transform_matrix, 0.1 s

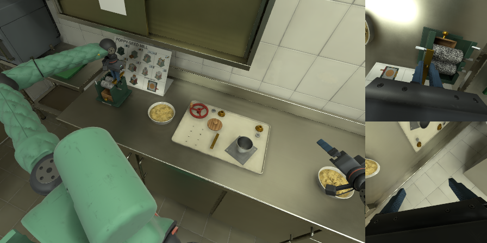R 603 -491 415, 80 34 -50, -6 87 49, 110. L 685 614 174, 1 -1 -100, -14 99 -1, 15. Base. Camera 35 -197 999, 55 28 -79, 51 -86 5
right matrix: -0.600 -0.063 0.798 0.603 0.358 0.870 0.338 -0.491 -0.716 0.488 -0.499 0.415; gripper: 0.110
left matrix: -0.990 -0.142 0.005 0.685 -0.142 0.990 -0.009 0.614 -0.004 -0.010 -1.000 0.174; gripper: 0.015
base: 0.000 0.000 0.000

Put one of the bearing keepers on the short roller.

right matrix: -0.601 -0.062 0.797 0.603 0.359 0.870 0.339 -0.491 -0.714 0.490 -0.500 0.415
left matrix: -0.990 -0.143 0.006 0.685 -0.143 0.990 -0.009 0.614 -0.005 -0.009 -1.000 0.175; gripper: 0.000
